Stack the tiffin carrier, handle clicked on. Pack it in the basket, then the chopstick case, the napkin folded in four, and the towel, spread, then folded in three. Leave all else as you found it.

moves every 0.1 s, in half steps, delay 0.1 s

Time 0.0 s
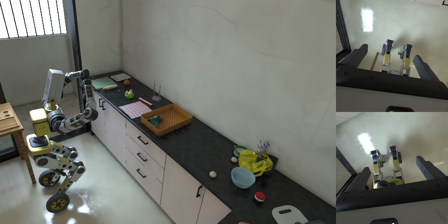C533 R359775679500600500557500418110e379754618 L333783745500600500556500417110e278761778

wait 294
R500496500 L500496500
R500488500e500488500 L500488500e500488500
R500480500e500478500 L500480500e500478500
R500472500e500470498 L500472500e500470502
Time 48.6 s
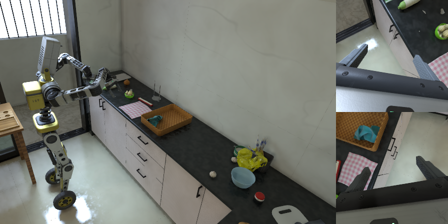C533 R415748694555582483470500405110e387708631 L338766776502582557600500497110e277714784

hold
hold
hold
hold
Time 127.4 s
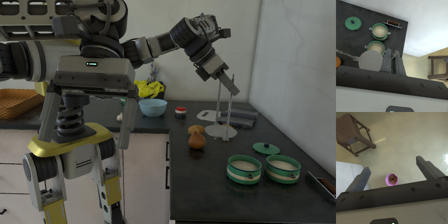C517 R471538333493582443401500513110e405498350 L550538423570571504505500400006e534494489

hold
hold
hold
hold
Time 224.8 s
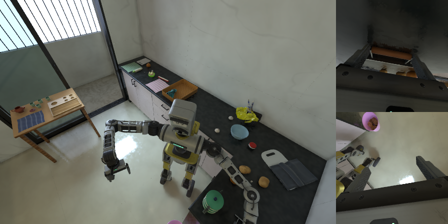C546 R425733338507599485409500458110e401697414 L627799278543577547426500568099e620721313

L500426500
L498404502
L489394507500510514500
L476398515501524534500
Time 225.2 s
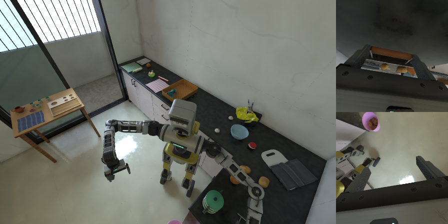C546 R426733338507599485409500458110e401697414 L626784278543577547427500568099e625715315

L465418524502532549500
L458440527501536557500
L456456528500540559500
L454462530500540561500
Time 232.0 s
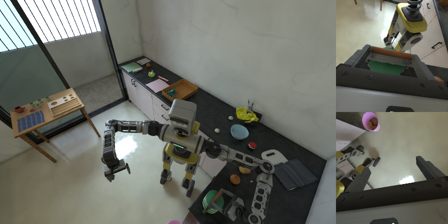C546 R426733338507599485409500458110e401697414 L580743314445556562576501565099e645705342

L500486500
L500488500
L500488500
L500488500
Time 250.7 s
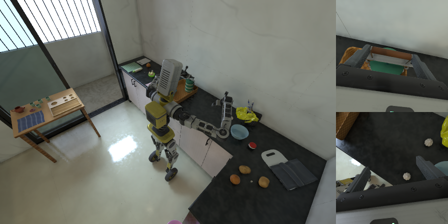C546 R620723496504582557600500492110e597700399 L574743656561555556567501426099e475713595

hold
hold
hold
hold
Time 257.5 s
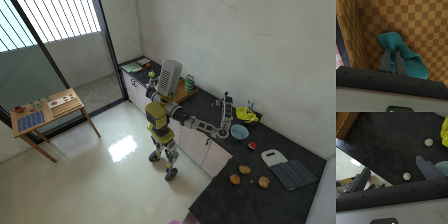C546 R620723496504582557600500492110e597701399 L521796651526596511541500409010e459723594

hold
hold
L500504500
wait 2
L500498500
L500482500500500502500
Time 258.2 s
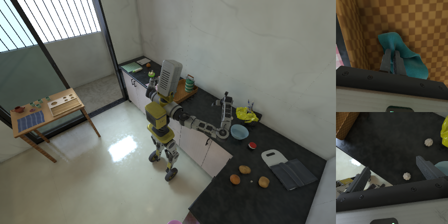C546 R620723496504582557600500492110e597701399 L521796651526596511541500409008e459723594

L500462498
L501438494497500506500
L501420490497500510500
L504400488496502514500
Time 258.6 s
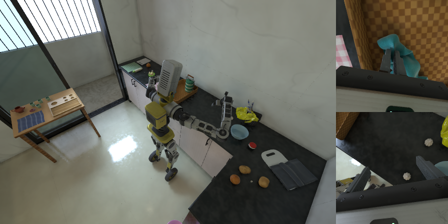C546 R620723496504582557600500492110e597701399 L521786650523597510542500409008e457720595

L502386486494500515500
L504378482494500515500e519442507
L505376476494502515500
L506376471494502515500
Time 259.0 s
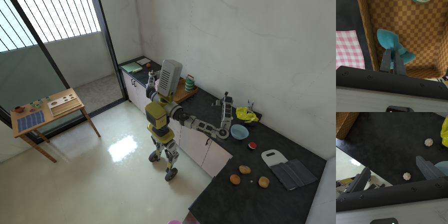C546 R620723496504582557600500492110e597701399 L521761647512599507541502409008e459710596

L509380463494502513500
L510384455495504509500
L511388447495506507500
L512392439497506508500e513450492
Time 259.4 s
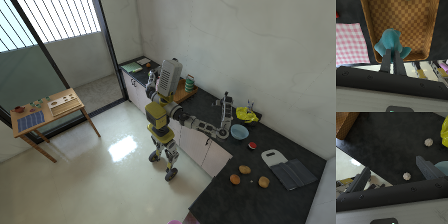C546 R620723496504582557600500492110e597701399 L523735638504600504539502408008e463699596

L515396431497508506500e512442489
L516400425497510504500e506432485
L516402423496510501500e503422478
L516402423496510501500e504414468
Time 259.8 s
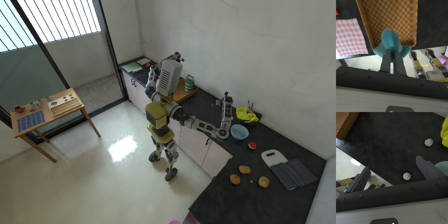C546 R620723496504582557600500492110e597701399 L526710621500600502533502406008e465682593

L516404423498510502500e509416463
L516408425498508500500e512422459
L513416433498508500500e512430457
L509436451498506502500e513446463
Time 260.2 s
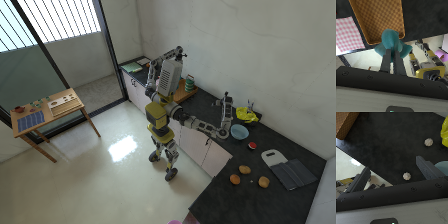C546 R620723496504582557600500492110e597701399 L529692607500600501528501404008e467668586

L506458467498506502500e510462473
L504480484e504480484
L503494496
hold
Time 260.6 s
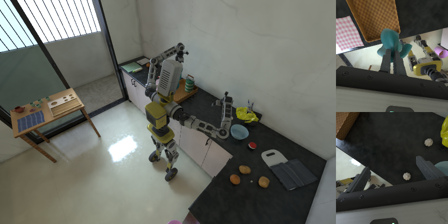C546 R620723496504582557600500492110e597701399 L530684600499600500525500403008e469659580

hold
hold
hold
L498502500
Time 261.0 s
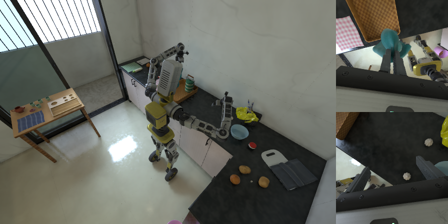C546 R620723496504582557600500492110e597701399 L531684601499600500525500403008e469659580

hold
hold
hold
hold
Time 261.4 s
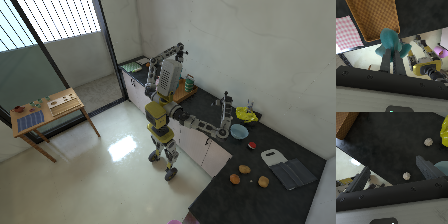C546 R620723496504582557600500492110e597701399 L530684601499600500525500403008e469659580

hold
hold
hold
hold
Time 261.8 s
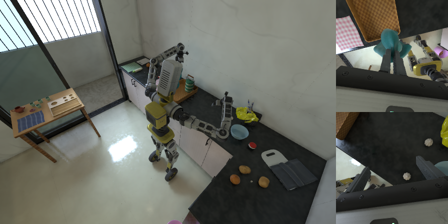C546 R620723496504582557600500492110e597701399 L530684601499600500525500403008e469659580

hold
hold
hold
hold
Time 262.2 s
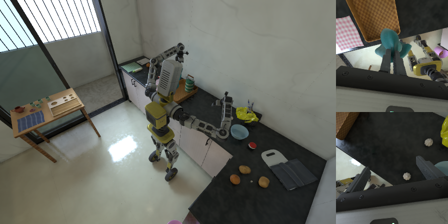C546 R620723496504582557600500492110e597701399 L530684601499600500525500403008e469659580

hold
hold
hold
hold
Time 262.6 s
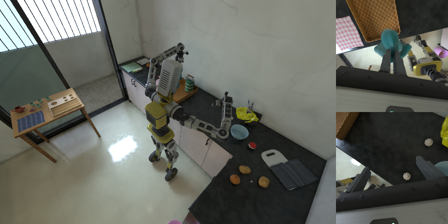C546 R620723496504582557600500492110e597701399 L530684601499600500525500403008e469659580

hold
hold
hold
hold
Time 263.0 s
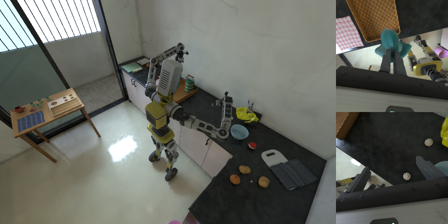C546 R620723496504582557600500492110e597701399 L530684601499600500525500403008e469659580

hold
hold
hold
hold
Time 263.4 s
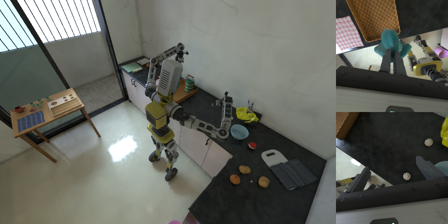C546 R620723496504582557600500492110e597701399 L530684601499600500525500403008e469659580

hold
hold
hold
L502502498
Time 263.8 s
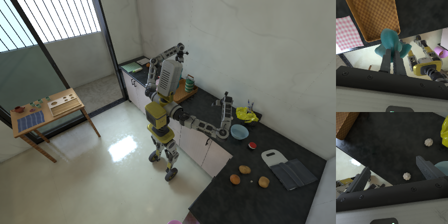C546 R620723496504582557600500492110e597701399 L530684601499600500525500403008e469659580

L516510486
L534522470
L555536451
L571544437
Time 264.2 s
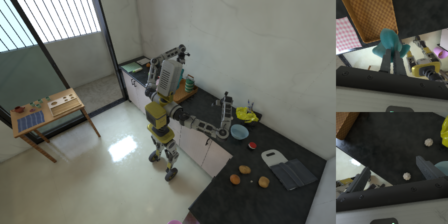C546 R620723496504582557600500492110e597701399 L537689594499600500525500403008e472660580

L578550430e548500486
L581552426e555500481
L582554426e563506480
L582554426e568512477
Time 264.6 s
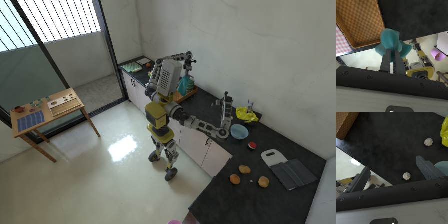C546 R620723496504582557600500492110e597701399 L552698581499600500525501403008e481660578

L582554428498502498500e570514473
L580556428
L574558429501500496500
L570560433
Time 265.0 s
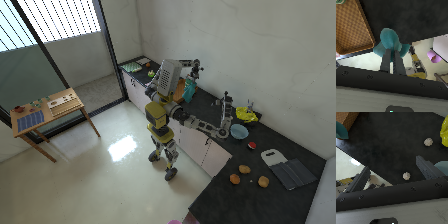C546 R620723496504582557600500492110e597701399 L570711565499600500525500403008e497663571

L565560438501502496500e559526466
L563560440499502494500e553526465
L558562441499502494500e549528464
L556566443501500494500
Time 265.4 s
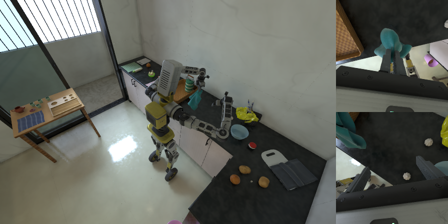C546 R620723496504582557600500492110e597701399 L584724551503600500525499403008e510669564

L556568443501500494500
L552570446501502494500
L535574464501502494500
L512578487
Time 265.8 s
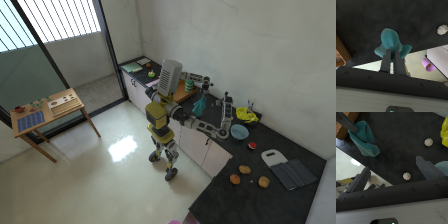C546 R620723496504582557600500492110e597701399 L595740539506600501524499403008e521678555

L484578514498500500500e497522524
L467574534497500504500
L458570543499502506500
L456570545499502506500
